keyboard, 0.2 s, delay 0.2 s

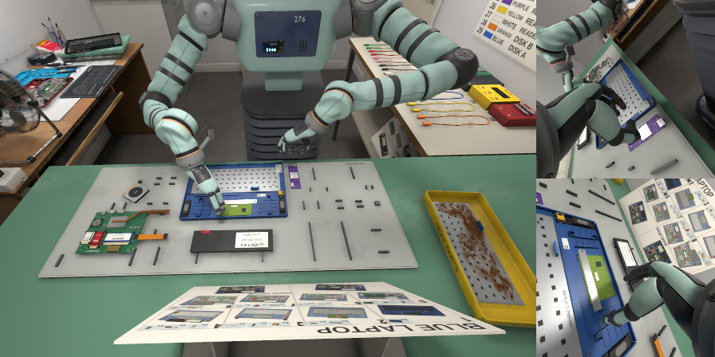R -152 524 410, -4 100 6, 57 7 -82, 66, tips 13 0 105, 18 79 105, 3 79 105. L 66 502 560, 0 100 0, 99 0 11, 13, tips 14 -21 91, 15 -57 92, 5 -37 62. Base. Camera 581, -1 73 68, 100 1 0

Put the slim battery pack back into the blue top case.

R> d17 f1 s27 k1 e10 x1
